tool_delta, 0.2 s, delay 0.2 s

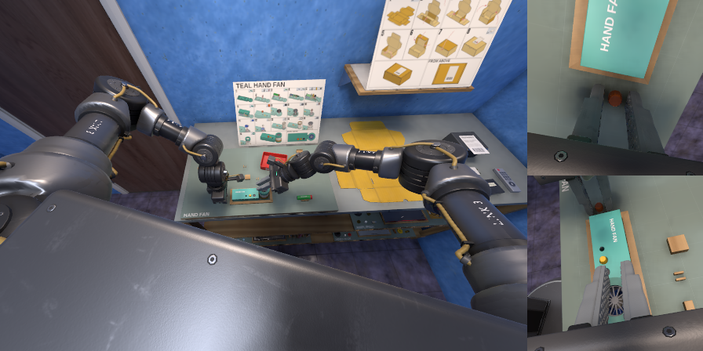R -15 629 329, -73 68 -3, -6 -1 100, 13. L -166 693 305, 0 100 0, 5 0 -100, 23. Base. Head 15 59. Camera 722, 0 86 52, 100 0 0

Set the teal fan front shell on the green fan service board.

R501495497501495501500 L515499467500500500518 B500500500
